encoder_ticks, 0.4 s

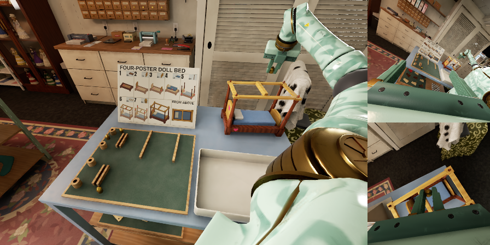R joints 109 100 -77 68 -150 109 -2, 288 -809 289, 16 -39 -91, -94 -35 -2, 17. L joints -3 52 56 111 -81 104 -55, 353 405 368, 49 -86 -14, -78 -51 36, 110. Torso joints 318. Base. Head -48 40. Camera 130 -63 544, 51 -57 -64, -74 -67 0
3285,3181,1171,2823,343,3293,2030,17,2016,2634,2680,3314,1129,3233,1428,110,318,0,0,2048,1502,2502

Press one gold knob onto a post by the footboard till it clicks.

3268,3128,1207,2559,349,3189,1943,0,2016,2634,2680,3314,1129,3233,1428,110,318,0,0,2048,1502,2502
